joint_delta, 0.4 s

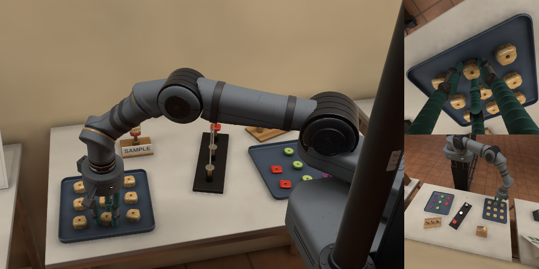R joints -41 -22 79 54 -20 50 39, 435 543 26, 12 3 -99, -27 96 0, 35. Torso joints 904. Base. Camera -481 524 939, 79 -20 -58, -23 -97 2

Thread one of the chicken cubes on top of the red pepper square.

R565451384611502505483492
